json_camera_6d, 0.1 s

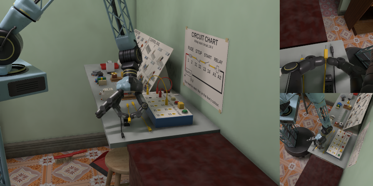R -45 102 1200, -1 96 -29, -100 -2 -2, 3, tips 0 -16 158, 30 123 158, 0 11 160, -30 126 156. Camera 565, 0 -94 -34
{"arm": {"position": [-0.045, 0.102, 1.200], "rotation": [0.028, -0.293, -0.956, -1.000, -0.022, -0.023], "gripper": 0.003, "thumb": [0.000, -0.016, 0.158], "index": [0.030, 0.123, 0.158], "middle": [0.000, 0.011, 0.160], "ring": [-0.030, 0.126, 0.156]}}

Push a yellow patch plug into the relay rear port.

{"arm": {"position": [-0.078, 0.079, 1.185], "rotation": [-0.043, -0.234, -0.971, -0.998, 0.051, 0.032], "gripper": 0.000, "thumb": [0.000, -0.009, 0.154], "index": [0.030, 0.123, 0.158], "middle": [0.000, 0.001, 0.155], "ring": [-0.030, 0.126, 0.156]}}
